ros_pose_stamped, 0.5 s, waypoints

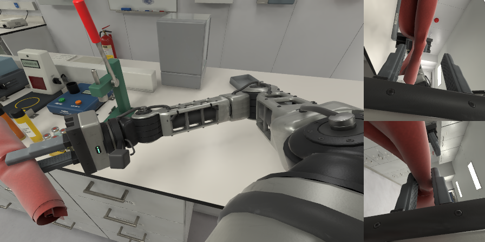R 389 7 209, 22 97 9, 0 -9 100, 22. L 408 111 216, 11 -99 3, -1 3 100, 55. Base. Head -45 40. Camera 100 -60 429, 54 -54 -64, -71 -71 0
right_pose: {position: {x: 0.3890, y: 0.0075, z: 0.2095}, orientation: {x: 0.084, y: 0.671, z: 0.733, w: 0.075}}
right_gripper: {position: 0.0218}
left_pose: {position: {x: 0.4077, y: 0.1111, z: 0.2162}, orientation: {x: 0.695, y: 0.037, z: 0.039, w: 0.717}}
left_gripper: {position: 0.0555}
base: {forward: 0.0000, left: 0.0000, turn_left: 0.000}
head: {pan: -0.785, tilt: 0.698}

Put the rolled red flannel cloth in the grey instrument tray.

right_pose: {position: {x: 0.3795, y: -0.0862, z: 0.2117}, orientation: {x: 0.083, y: 0.790, z: 0.596, w: 0.117}}
right_gripper: {position: 0.0121}
left_pose: {position: {x: 0.3731, y: 0.1675, z: 0.2356}, orientation: {x: 0.695, y: 0.035, z: 0.033, w: 0.718}}
base: {forward: 0.0000, left: -0.0001, turn_left: 0.000}
head: {pan: -0.782, tilt: 0.698}
